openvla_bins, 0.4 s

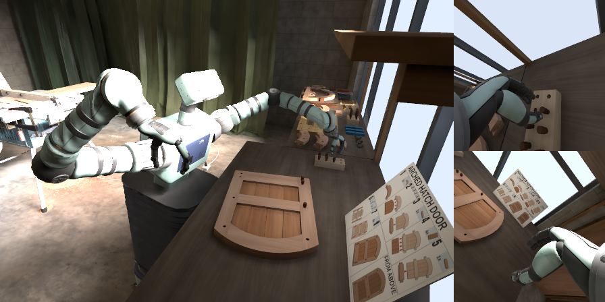R -133 35 610, -2 90 43, 96 14 -25, 59, tips 12 3 104, 18 75 105, 3 75 105. L 545 5 1299, -2 90 43, -90 17 -39, 26, tips 13 -20 104, 20 -58 105, 6 -59 105. Base. Camera 641, 1 -90 -43

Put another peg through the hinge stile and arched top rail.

128 128 128 128 128 128 184 128 128 128 128 128 128 128 128 128 129 128 129 128 126 127 82 128 128 128 128 128 128 128 128 128 128 128 128
